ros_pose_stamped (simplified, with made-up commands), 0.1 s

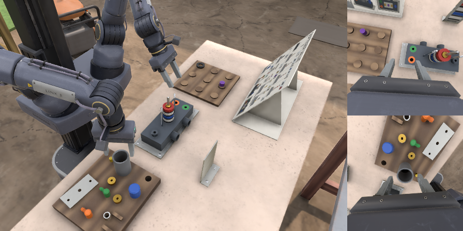R 501 -258 132, 0 -1 -100, -86 -51 0, 66. L 461 113 137, 50 4 -86, 8 -100 0, 55. Base. Camera 890 -570 806, -36 57 -73, 84 54 1
right_pose: {position: {x: 0.5010, y: -0.2583, z: 0.1322}, orientation: {x: 0.868, y: -0.496, z: 0.001, w: 0.002}}
right_gripper: {position: 0.0663}
left_pose: {position: {x: 0.4610, y: 0.1129, z: 0.1372}, orientation: {x: -0.965, y: -0.040, z: -0.261, w: 0.008}}
left_gripper: {position: 0.0551}
base: {forward: 0.0000, left: 0.0000, turn_left: 0.000}

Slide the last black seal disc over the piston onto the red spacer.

right_pose: {position: {x: 0.5011, y: -0.2585, z: 0.1321}, orientation: {x: 0.868, y: -0.496, z: 0.001, w: 0.003}}
left_pose: {position: {x: 0.4557, y: 0.1654, z: 0.1264}, orientation: {x: -0.964, y: -0.056, z: -0.260, w: 0.016}}
base: {forward: -0.0003, left: 0.0002, turn_left: 0.000}
